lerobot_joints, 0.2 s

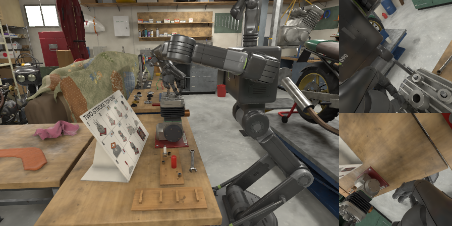R joints 104 71 -110 81 -32 89 -101, 412 -303 264, -26 97 0, 2 1 -100, 66, tips 15 6 124, 24 87 125, 6 88 126, -10 40 66, -21 39 59. L joints 107 6 -100 81 136 -107 -124, 352 5 252, 0 1 -100, 93 -36 -1, 0, tips 23 -47 121, 16 -55 124, 6 -44 70, -10 -41 62, -21 -39 56. Torso joints 294. Base. Camera 364 1035 499, 3 -94 -33, -100 -3 -2
{"right_j1.pos": 103.6, "right_j2.pos": 70.7, "right_j3.pos": -109.8, "right_j4.pos": 81.5, "right_j5.pos": -32.1, "right_j6.pos": 88.6, "right_j7.pos": -100.9, "right_grip.pos": 69, "right_thumb_x.pos": 15.2, "right_thumb_y.pos": 6.1, "right_thumb_z.pos": 124.5, "right_index_x.pos": 23.5, "right_index_y.pos": 86.9, "right_index_z.pos": 125.3, "right_middle_x.pos": 6.2, "right_middle_y.pos": 87.6, "right_middle_z.pos": 125.5, "right_ring_x.pos": -9.6, "right_ring_y.pos": 40.4, "right_ring_z.pos": 65.7, "right_little_x.pos": -21.1, "right_little_y.pos": 38.8, "right_little_z.pos": 59.1, "left_j1.pos": 106.8, "left_j2.pos": 5.7, "left_j3.pos": -99.9, "left_j4.pos": 81.3, "left_j5.pos": 135.6, "left_j6.pos": -106.7, "left_j7.pos": -124.2, "left_grip.pos": 0, "left_thumb_x.pos": 22.7, "left_thumb_y.pos": -46.8, "left_thumb_z.pos": 120.8, "left_index_x.pos": 16.5, "left_index_y.pos": -54.6, "left_index_z.pos": 123.9, "left_middle_x.pos": 6.4, "left_middle_y.pos": -43.5, "left_middle_z.pos": 70.4, "left_ring_x.pos": -9.9, "left_ring_y.pos": -40.9, "left_ring_z.pos": 62.2, "left_little_x.pos": -21.3, "left_little_y.pos": -39.5, "left_little_z.pos": 56.2, "t1.pos": 294.1, "forward.pos": 0.0, "left.pos": 0.0, "turn_left.pos": 0.0}

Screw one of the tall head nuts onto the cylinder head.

{"right_j1.pos": 103.6, "right_j2.pos": 70.8, "right_j3.pos": -109.8, "right_j4.pos": 81.4, "right_j5.pos": -32.1, "right_j6.pos": 88.6, "right_j7.pos": -101.0, "right_grip.pos": 69, "right_thumb_x.pos": 14.5, "right_thumb_y.pos": 5.6, "right_thumb_z.pos": 124.7, "right_index_x.pos": 23.5, "right_index_y.pos": 86.9, "right_index_z.pos": 125.3, "right_middle_x.pos": 6.2, "right_middle_y.pos": 87.9, "right_middle_z.pos": 125.5, "right_ring_x.pos": -9.7, "right_ring_y.pos": 40.1, "right_ring_z.pos": 64.9, "right_little_x.pos": -20.8, "right_little_y.pos": 38.8, "right_little_z.pos": 59.1, "left_j1.pos": 106.8, "left_j2.pos": 5.3, "left_j3.pos": -99.9, "left_j4.pos": 81.1, "left_j5.pos": 135.7, "left_j6.pos": -106.2, "left_j7.pos": -124.0, "left_grip.pos": 1, "left_thumb_x.pos": 15.7, "left_thumb_y.pos": -34.8, "left_thumb_z.pos": 123.8, "left_index_x.pos": 16.5, "left_index_y.pos": -60.6, "left_index_z.pos": 124.9, "left_middle_x.pos": 6.2, "left_middle_y.pos": -43.7, "left_middle_z.pos": 72.5, "left_ring_x.pos": -10.0, "left_ring_y.pos": -40.4, "left_ring_z.pos": 64.9, "left_little_x.pos": -21.4, "left_little_y.pos": -39.3, "left_little_z.pos": 58.6, "t1.pos": 294.1, "forward.pos": 0.0, "left.pos": 0.1, "turn_left.pos": 0.0}
